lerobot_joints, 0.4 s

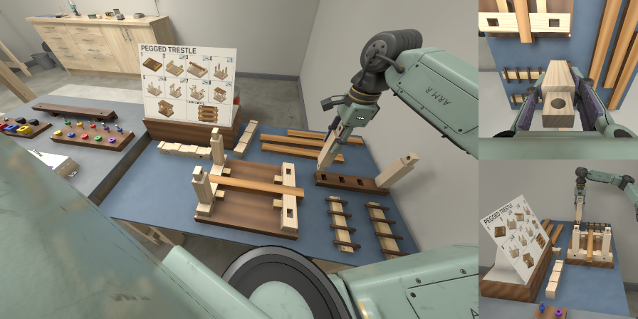R joints 57 110 -74 101 -68 101 -62, 693 -22 233, 1 -1 -100, 93 36 0, 39. Torso joints 608. Base. Head 31 49. Camera 223 41 575, 56 34 -75, 52 -85 0
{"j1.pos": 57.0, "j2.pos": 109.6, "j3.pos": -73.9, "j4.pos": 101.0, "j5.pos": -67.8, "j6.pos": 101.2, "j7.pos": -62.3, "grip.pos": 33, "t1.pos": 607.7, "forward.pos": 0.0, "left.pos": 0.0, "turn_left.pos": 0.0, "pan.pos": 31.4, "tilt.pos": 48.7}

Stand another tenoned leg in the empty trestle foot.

{"j1.pos": 51.4, "j2.pos": 111.6, "j3.pos": -72.8, "j4.pos": 109.3, "j5.pos": -63.7, "j6.pos": 97.8, "j7.pos": -48.2, "grip.pos": 24, "t1.pos": 607.7, "forward.pos": -0.1, "left.pos": 0.1, "turn_left.pos": 0.0, "pan.pos": 31.3, "tilt.pos": 48.7}
